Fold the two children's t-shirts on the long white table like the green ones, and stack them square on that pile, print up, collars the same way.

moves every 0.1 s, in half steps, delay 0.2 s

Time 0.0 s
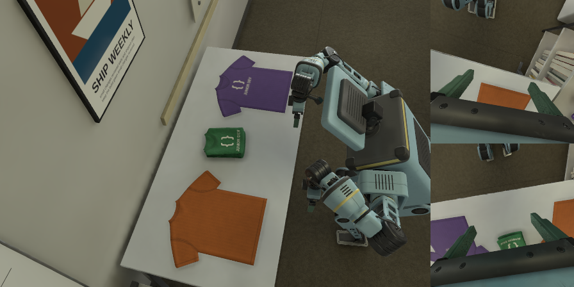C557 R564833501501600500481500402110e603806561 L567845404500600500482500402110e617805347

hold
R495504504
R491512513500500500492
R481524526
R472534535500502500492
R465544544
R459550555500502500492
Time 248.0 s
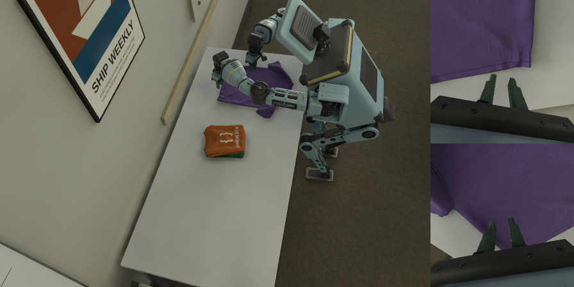C557 R522897643493600497443494418025e571854705 L469897613490599499443493418025e525851555

R536500481502470496500 L505500507504472497504
R536500481502472496500 L504500509502472496500
R533500481502472496504 L504500509502472496500
R532500483502472496500 L503500506504472497500
R529500484502474496500 L503502506503476499503
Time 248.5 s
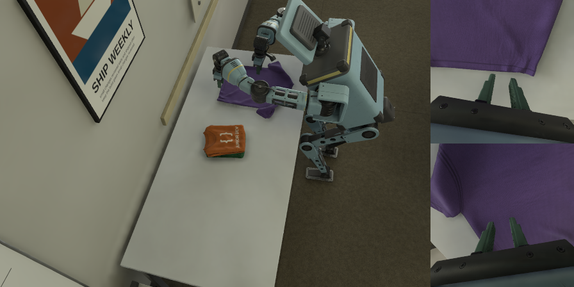C557 R533897638497600498469497405034e571854705 L471897615493600499470497405029e526851560

R524500486501478498500 L502500505503478499500
R522502489501482498500 L503500506501482498500
R518502492501486498500 L503500504501484498500
R515500492501488498503 L503500504501488498500
R511500492501490498500 L501500503503490499500
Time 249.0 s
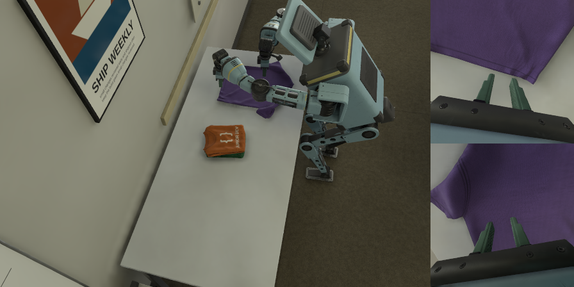C557 R539897634499600499489499401034e570854704 L471897617494600499489499401032e527851561

R507500495501492498500
R505500498 L500500500500496500500
hold
hold
hold
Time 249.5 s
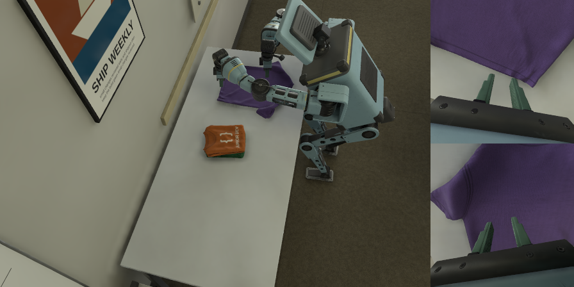C557 R542897633500600500497500400037e570854703 L472897617495600500497500400032e527851561

B500500499
B500496489
B501489472
B501482455
B501478444
B501477443
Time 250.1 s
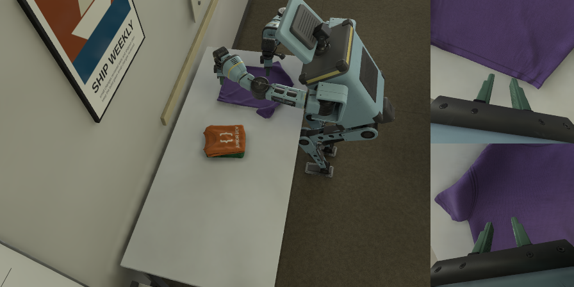C557 R544897638500600500493500400037e574854708 L473897625495600501494500400032e527851568

B501481451
B501487467
B501495485
hold
R497500496
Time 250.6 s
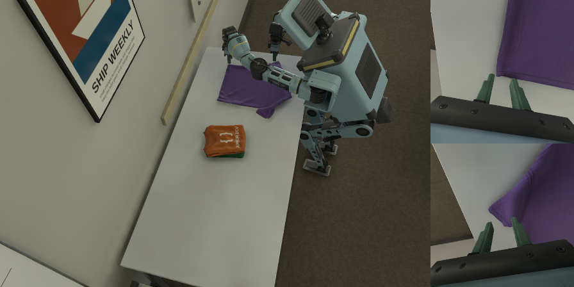C557 R558897667500600499475499403037e601854729 L487897668495600501475499403032e528851601

hold
hold
hold
hold
hold
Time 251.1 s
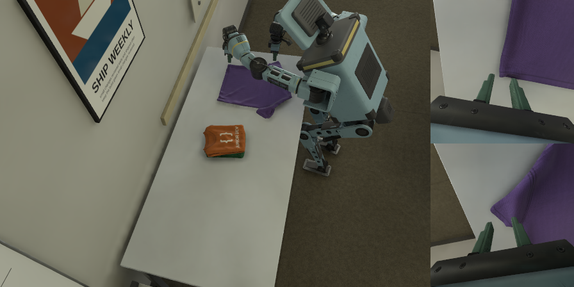C557 R558897666500600500475500403037e600854729 L486897667495600501475500403032e527851600

R501508498 L500508496
R502518496 L499518490
R503526495 L495526488
R503530495 L496530491
R502534496 L498532495
R501534498 L498534495
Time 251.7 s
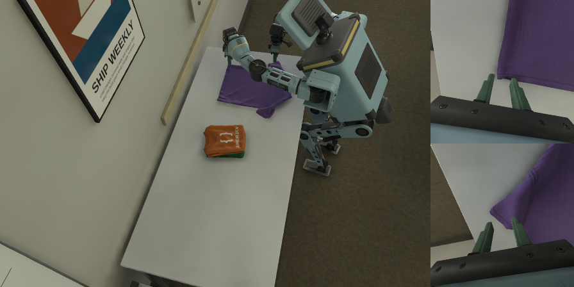C557 R558901666500600500475500403037e601857729 L485901665495600501475500403032e525855597

R500530500 L499528497
R500522500 L501524498
R500512500 L500512500
R500504500502500501500 L498504499
hold
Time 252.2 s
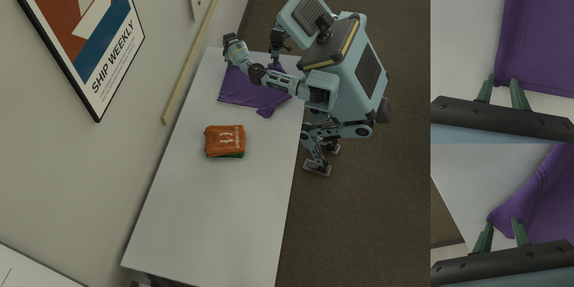C557 R558908665500600500475500403037e601860729 L485909664495600501475500403032e525859596

R501500498500500500497
hold
R500500500
hold
hold
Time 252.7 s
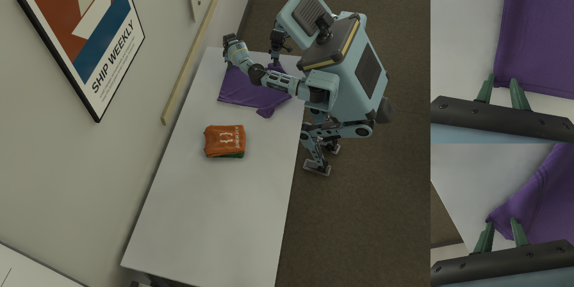C557 R558909665500600500475500403034e601861728 L485909664495600501475500403032e525859596

hold
R500500500500500500503
hold
R500500500500500500497
hold
R500502500 L500502500
R500504500 L500506500
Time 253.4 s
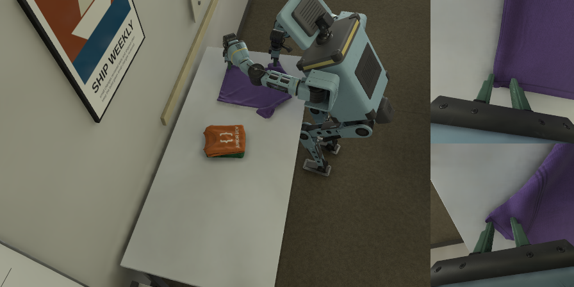C557 R558909665500600500475500403034e601861729 L485909664495600501475500403032e525859596

R500506500 L500508500
R500506500 L500508500
R500506500500500500503 L500506500
R500506500 L500506500
R500506500 L499508502
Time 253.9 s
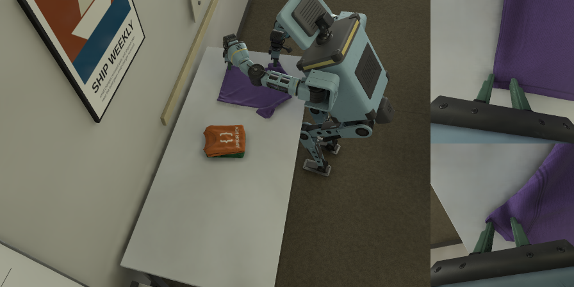C557 R558910665500600500475500403034e601861728 L485911664495600501475500403032e525860596

L499508502
L500510500
R500506500501500498490 L500508500501500498494
R500506500501500498490 L498508499
R499506497500500500490 L499508497500500500495
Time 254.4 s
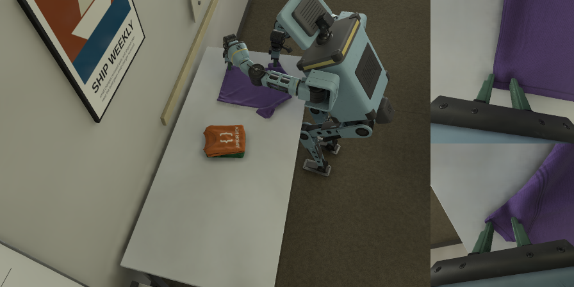C557 R558910665500600500475499403037e601861729 L485911664494600501475499403031e525860596

R499506497 L497508496
R499504497501500498494 L497508496500500500496
R498506495 L498508495501500498500
R497506496503500499495 L498508495501500498495
R497506496 L498508495
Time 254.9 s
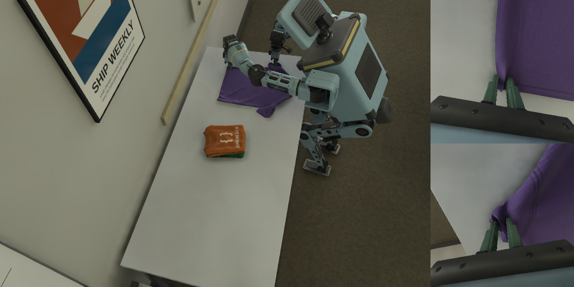C557 R558910664500600499475499403018e600861728 L485911663495600501475500403017e525860595

R499506497500500500496 L498508495500500500497
R498506495 L497508494
R497506496501500498497 L497508494500500500497
R497506496 L497510494
R497506496 L497508494
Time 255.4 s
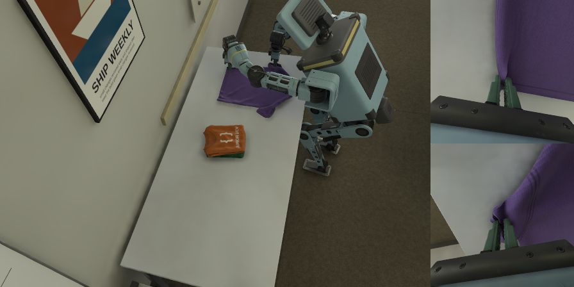C557 R558910663500600500475500403004e599861727 L485911662495600502475500403005e524860594

R498506495 L498508492
R498506495
hold
L497508496
hold
